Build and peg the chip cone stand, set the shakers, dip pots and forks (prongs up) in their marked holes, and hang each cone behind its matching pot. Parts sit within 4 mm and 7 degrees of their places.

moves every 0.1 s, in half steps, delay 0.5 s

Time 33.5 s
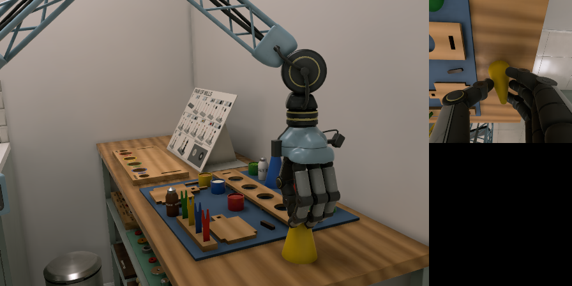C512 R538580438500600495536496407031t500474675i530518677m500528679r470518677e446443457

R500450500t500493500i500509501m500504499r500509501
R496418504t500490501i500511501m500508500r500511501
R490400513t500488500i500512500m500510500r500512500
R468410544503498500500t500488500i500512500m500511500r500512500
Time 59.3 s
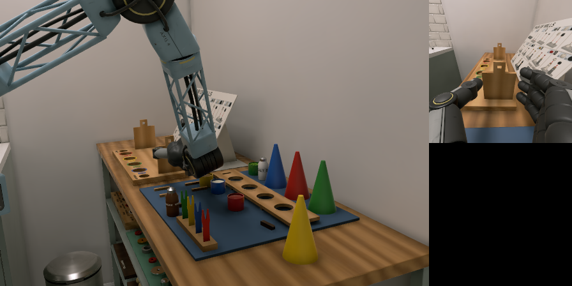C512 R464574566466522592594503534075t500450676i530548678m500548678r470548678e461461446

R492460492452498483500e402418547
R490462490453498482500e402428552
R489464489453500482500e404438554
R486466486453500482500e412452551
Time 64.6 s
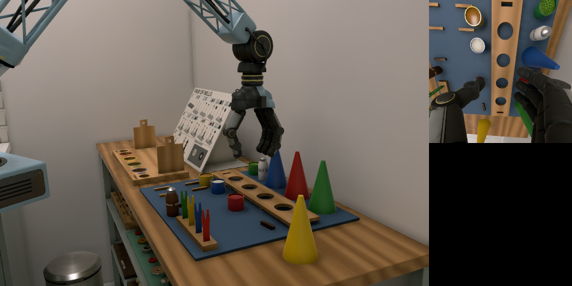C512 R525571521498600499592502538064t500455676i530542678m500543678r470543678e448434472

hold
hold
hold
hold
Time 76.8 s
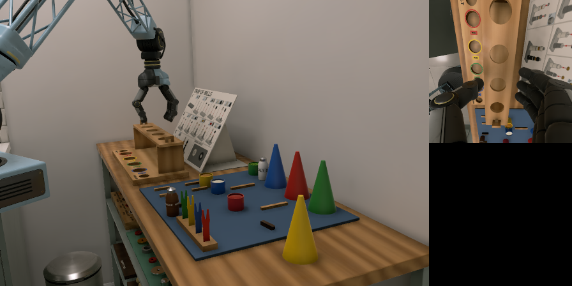C512 R444556624501600501594499535070t500452676i530546678m500545678r470545678e417435523

Rt500487504i500518501m500513503r500518501
Rt500470504i500553494m500525503r500553495
Rt500460500i500562486m500536500r500563486
Rt500468497i500550484m500533497r500550484
Rt500482496i500526486r500526486
Rt500491497i500514490r500514490
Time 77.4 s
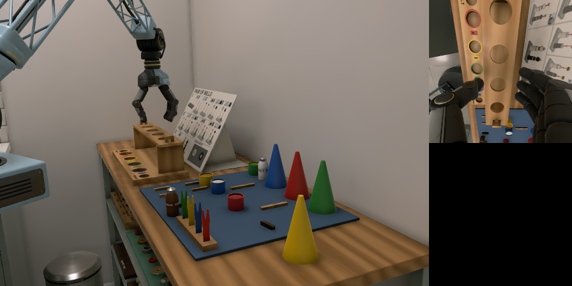C512 R444557624501600500594499535073t500451676i530548679m500547679r470548679e417435523

Rt500496498i500510492r500510491
hold
R507498487t500502499m500497499
R518494465500498500500t500506500m500493500r500502499
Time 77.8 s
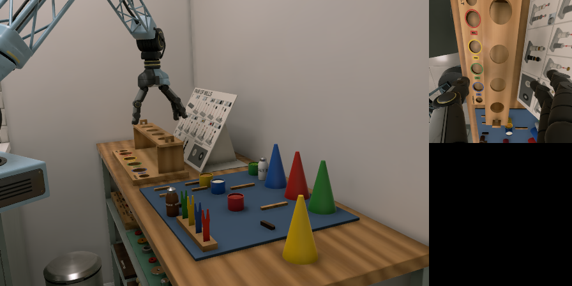C512 R444557624501600500594499535150t500413678i530613667m500586680r470612667e417435523

R535492434t500509500m500490500
R549494408500498500500t500510500m500490500
R559498387498496501500t500510499m500490499
R565500380498496501500t500508499m500490499
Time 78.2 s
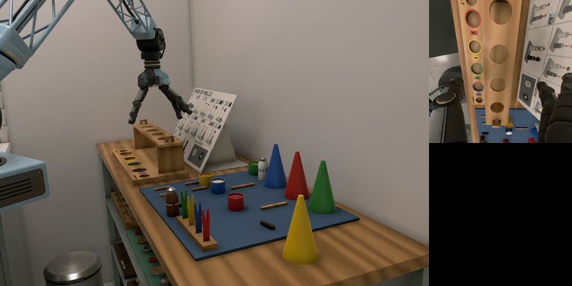C512 R444557623501600500594499535152t500408676i530625657m500590678r470623657e417435523

R566500377500496503500t500507500m500490500e518470422
R566502377500496503500t500506500m500490500e517476425
R566506377498494501500t500507500m500489500e512480432
R564506378497494502500t500507500m500488500e512482437
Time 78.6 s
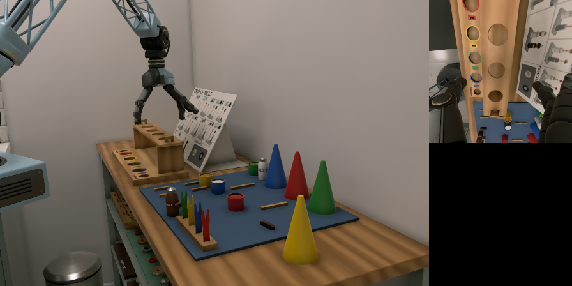C512 R453555608501600501593499537136t500419676i530625657m500578679r470625657e418428510

R564506378497496502500t500508500m500488500e514486440
R567508375497496502500t500508500m500488500
R566510377497494502500t500509500m500489498
R564512378498494501500t500509500m500489493
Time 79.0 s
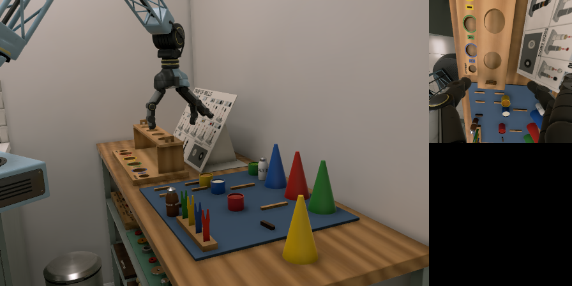C512 R467556581500600501592500540115t500427676i530625657m500566678r470625657e421422494

R567514378498494501500t500509500m500489488
R567514378497494502500t500509500m500489485
R565516380497494502500t500509500m500490489
R564518378498496501500t500509497m500490494e528510448
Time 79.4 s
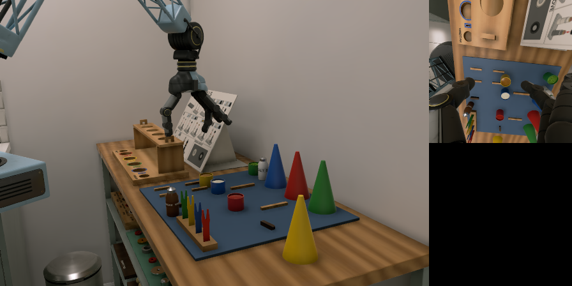C512 R481558554498600499590502544093t500435676i530625657m500551678r470625657e424419481

R564520378498496501500t500510492m500490498
R566522377498496501500t500511487m500494499
R564526381498494501500t500511484m500494499
R564530381498494501500t500510488m500495500
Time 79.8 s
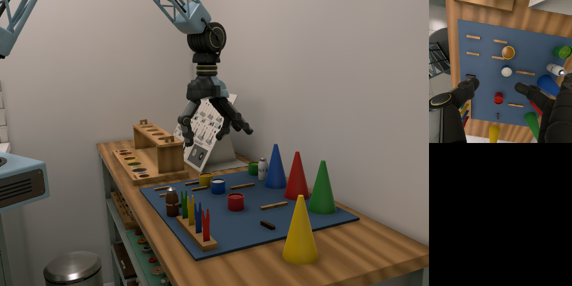C512 R495561528496600498587504548068t500445676i530625657m500536664r470625657e428419471

R562536382t500509493
R560544386497498500500t500507498e547534450
R553550402497496500500t500506501
R542552424t500505501
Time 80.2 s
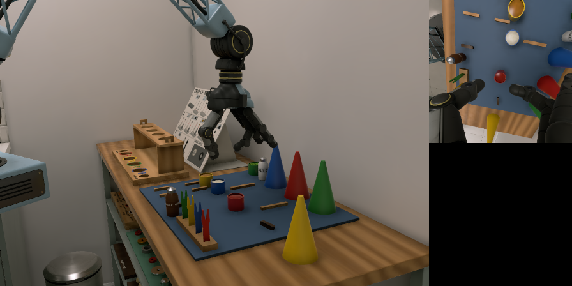C512 R509565501495600498586506551044t500459667i530625657m500526660r470625657e435423459

R526550452t500506501
R513542474t500505500
R507530489t500500499m500498499
R502512499500498500500t500502499i500498502m500494498r500498502
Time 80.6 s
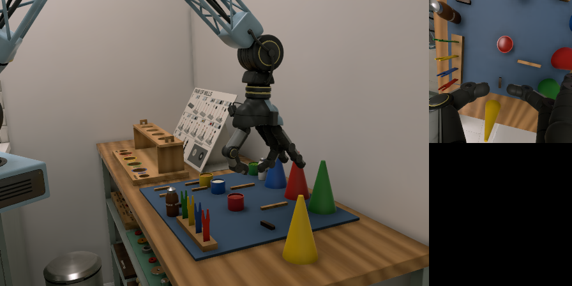C512 R523574476494600497584507554029t500469657i530625657m500522660r470625657e445430449

R498502501t500502500i500500499m500499500r500500499
Rt500502499i500499500m500498499r500499500
Rt500502500i500502498m500503501r500502498
Ri500503497r500503497
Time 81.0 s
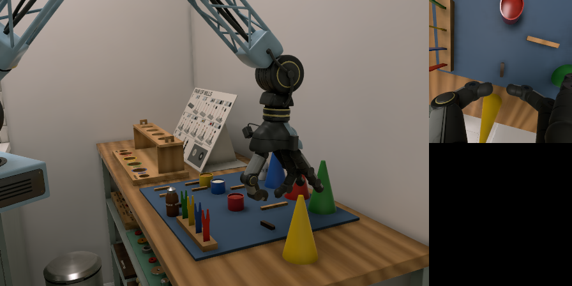C512 R528584466494600496583507555024t500475658i530625657m500521660r470625657e451436446

Ri500503497r500503497
R498500501i500505496r500505496
Rr500503497
Ri500505496
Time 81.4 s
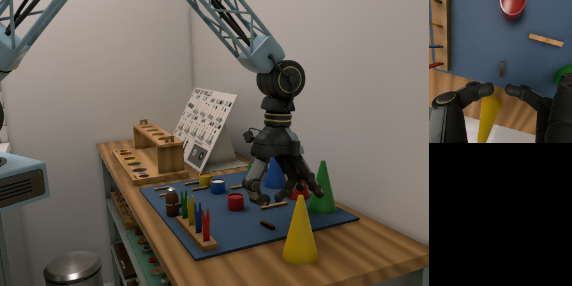C512 R528585466493600496583508555019t500476657i530620661m500518659r470620661e452436446

Ri500504497r500505496
Ri500502498r500505496
R500506500
R502540499498504501500
R505572496498506501500
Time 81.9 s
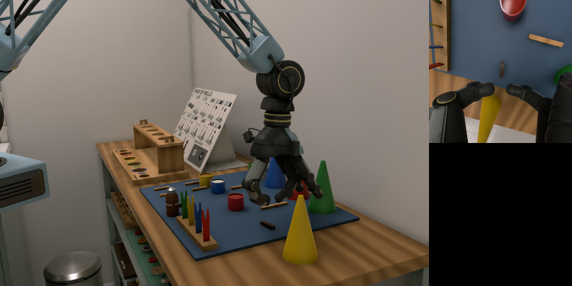C512 R528585466494600496583507555021t500477658i530623659m500521660r470621661e452436446

R506564498
R500534497
R497518500
R498518501
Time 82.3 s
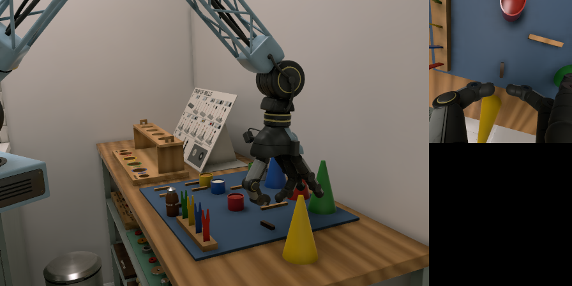C512 R528586466494600496583508555021t500477658i530623658m500521660r470624658e454438446

R500514500
hold
hold
Ri500502498
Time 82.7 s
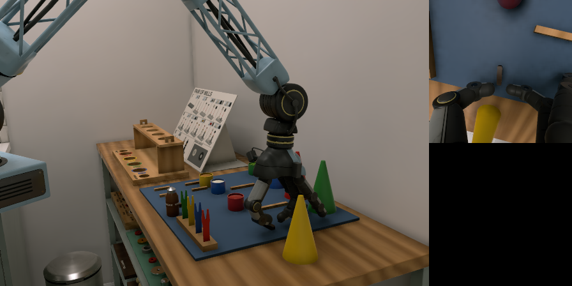C512 R528597466493600496584508553021t500477658i530623659m500521660r470625657e459443447

Rt500502500m500498500
Rt500505500i500501499m500495500
hold
Rt500504500m500495500
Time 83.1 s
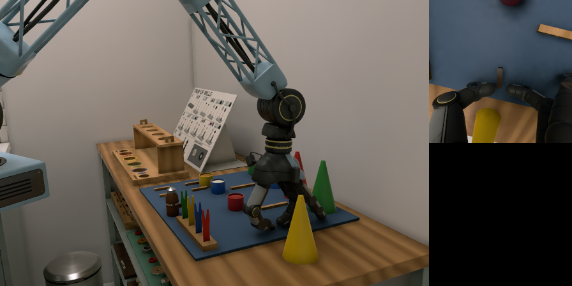C512 R528599466494600496584507553021t500477658i530624658m500521660r470625657e459443447

Rt500503500m500495500
Rt500503500m500495500
Rt500503500m500495500
Rt500504500m500495500
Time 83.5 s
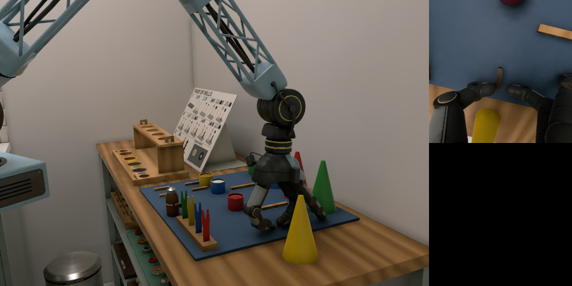C512 R528599466494600497584507553017t500478657i530624658m500519660r470625657e459443447

Rt500501500m500498500
Rt500502498i500499500m500495497r500498502
R501502502i500498502r500496503
R500496500t500503498i500497502m500494497r500496504
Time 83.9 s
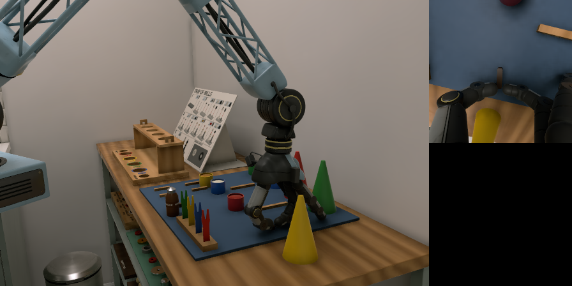C512 R528599466494600497584507553006t500483658i530624658m500512660r470625657e459443447

R500488500i500498502r500496504
R498476501t500504498i500497503r500493506
R500468500t500505498i500494504m500493497r500496503
R500462500498500501500i500496503m500493496r500497502
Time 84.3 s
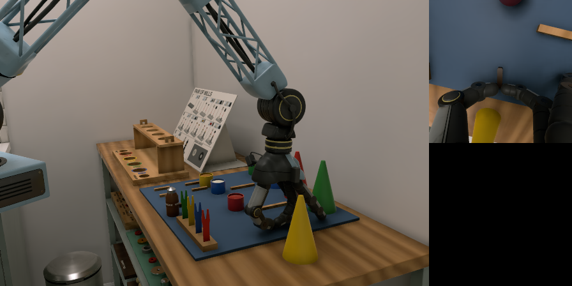C512 R529599466494600497584507553003t500484658i530622659m500510660r470624658e459443447

R500462500t500506497i500495503m500492495
R498476501i500493505m500491495r500502499
Rt500507496i500492505m500490494r500503498
R500500500i500493505m500489494r500502498
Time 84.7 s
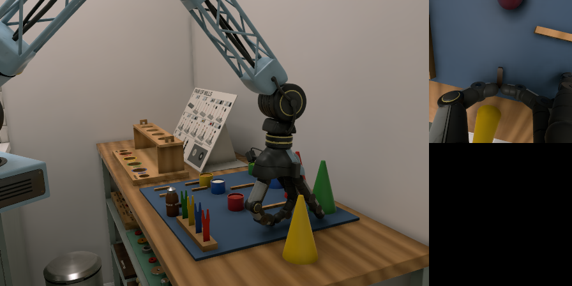C512 R528595466493600496584508553003t500484658i530619662m500510660r470616664e457441447

Rt500508496i500495503r500499500
R500496500i500495503m500488493r500499501
R500476500500492500500t500509495i500496502m500487492r500494504
R498448501500484500500i500496502m500486492e474476487
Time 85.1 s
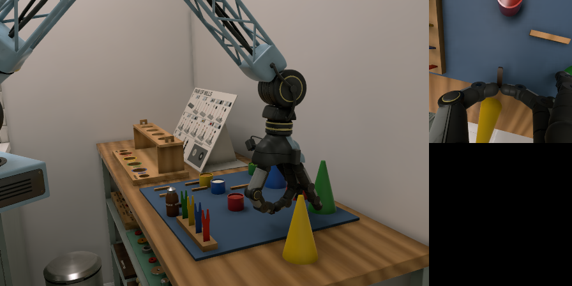C512 R528590466493600495584508553003t500484658i530611668m500510660r470614666e455438447

R493418508500476500500t500510494i500496502m500485491r500497502
R488400517500466500500
R475402543500456500500i500496502m500484490r500506496
R462416565500452500500t500511493i500496502m500483489r500504497
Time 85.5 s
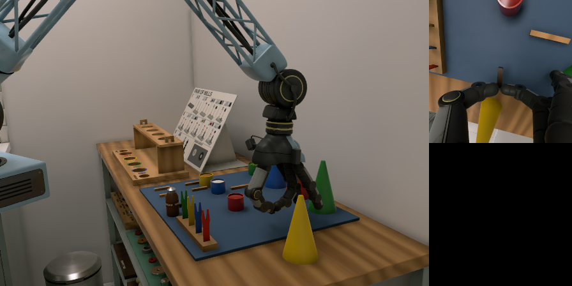C512 R529588466493600495583509555003t500484658i530605671m500510660r470614666e454438447

R455438582500448503500i500495502r500502498
R448456589500446503500
R446472593500444500500e470480516
R443478593500442500500i500498501r500504497
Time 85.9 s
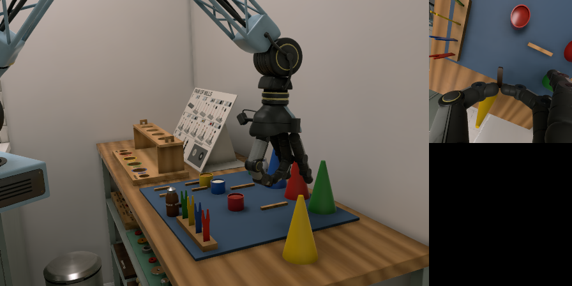C512 R527571469495600494570508571003t500484658i530601673m500510660r470606671e446431446

R447484591501442502500
R449488591500440503500
R448490589501440502500
R448492589501438502500
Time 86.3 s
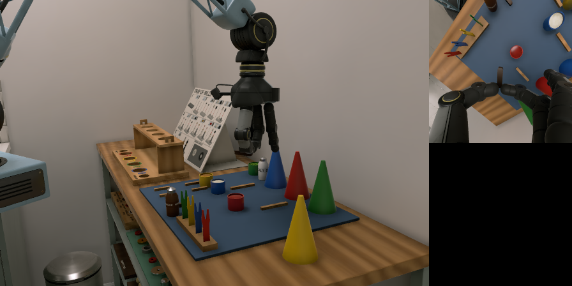C512 R515558489498600492532509594003t500484658i530596675m500510660r470603673e434421451

R449494587501438502500
R448496589501440502500
R448496589501440502500e504504515
R448498589501438502500e511506514
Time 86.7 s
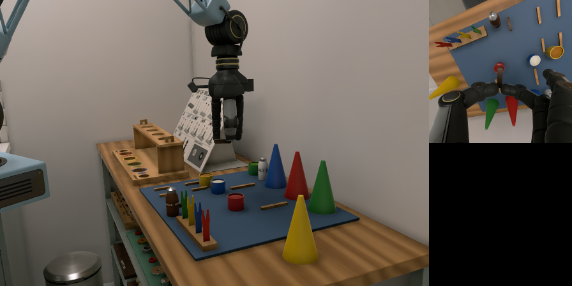C512 R504555509501600491487509599003t500484658i530595676m500510660r470602674e430419455

R449500587501438502500e514508517
R450500588503440500500e513510520
R447500591503440500500e517514525
R447500591500442500500e521516527
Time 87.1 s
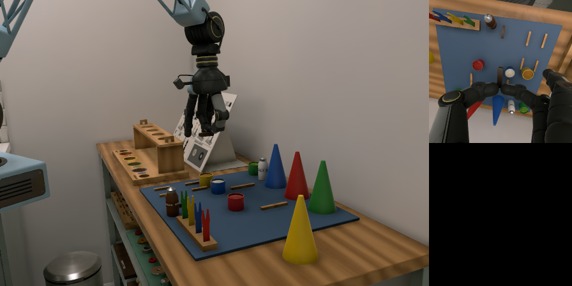C512 R492554528504600492444508582003t500484658i530595676m500510660r470602674e429419460

R446502593500442500500
R445506595501444502500
R445508595501446502500
R444510597503446500500
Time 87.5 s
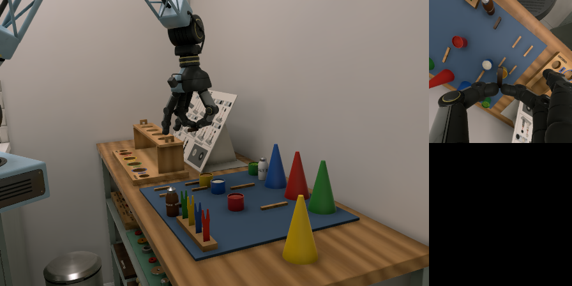C512 R481554548506600496413508548003t500484658i530595676m500510660r470602674e432421465

R443514599503450500500
R445522595501456502500
R457534577501466502500e532542554
R469542555502474499500e529538543
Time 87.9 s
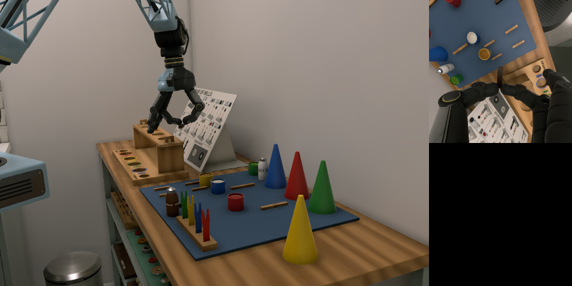C512 R469555568507600498401507507003t500484658i530595676m500510660r470602674e438426473

R483542526502482499500e521528527
R493536508503488500500
R498522501
R502508499500498500500
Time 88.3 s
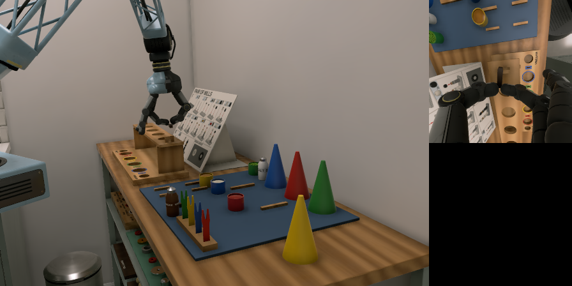C512 R458560588507600501404507474003t500484658i530595676m500510660r470602674e445435486

hold
hold
hold
hold
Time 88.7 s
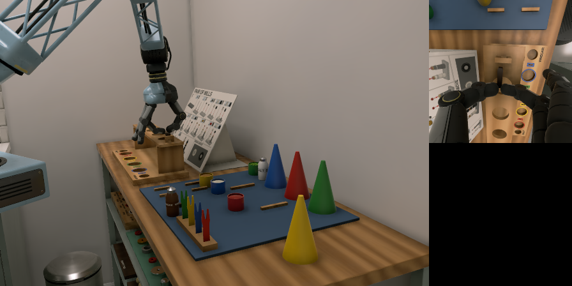C512 R455567592507600502407507465003t500484658i530595676m500510660r470602674e448439490

hold
R502500499
hold
hold
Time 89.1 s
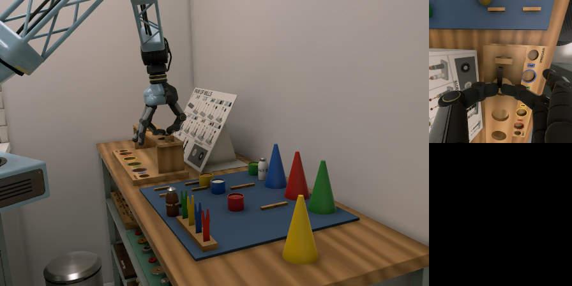C512 R455568592507600502407507464003t500484658i530595676m500510660r470602674e448440490

hold
R498504497
R493510495
R493510495
R495506497
hold
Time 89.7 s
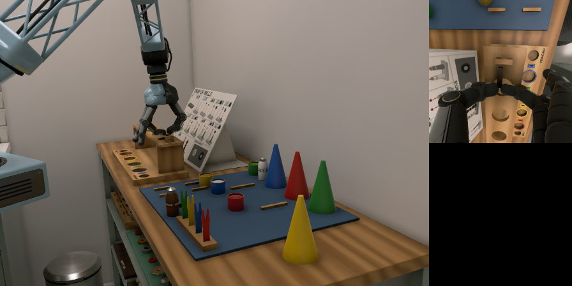C512 R455568592507600502407507464003t500484658i530595676m500510660r470602674e448440490

hold
hold
R502502496
R503502490
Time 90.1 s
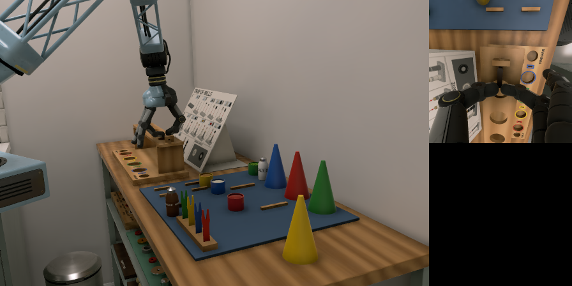C512 R454569591507600502407507464003t500484658i530595676m500510660r470602674e448439490

R504500486
R506500482
R507500479
R508500481
R506500488
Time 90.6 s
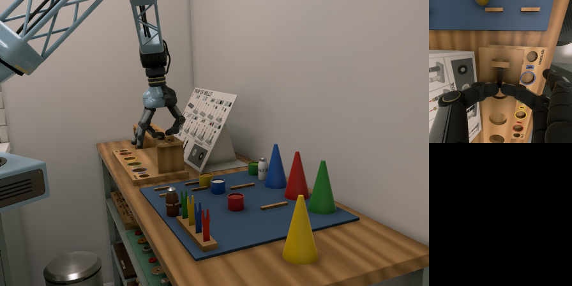C512 R455570590507600502407507464003t500484658i530595676m500510660r470602674e448439490

hold
hold
hold
R502498493
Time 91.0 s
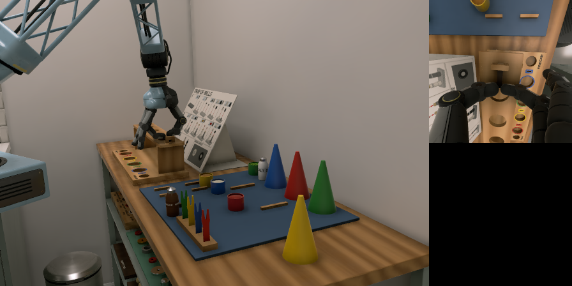C512 R456570586507600502407507464003t500484658i530595676m500510660r470602674e448438487

R504498486
R506498482
R506500482
R504500486
R504498492
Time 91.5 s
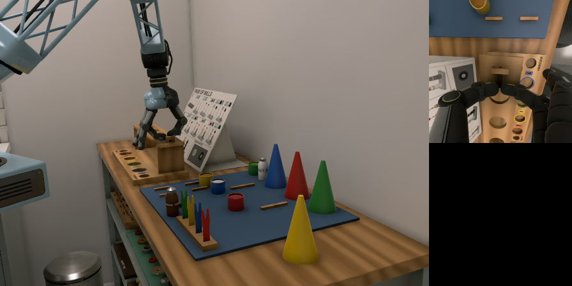C512 R456570585507600502407507464003t500484658i530595676m500510660r470602674e448438486

R500498500
R496500508
R494500512
R496500514
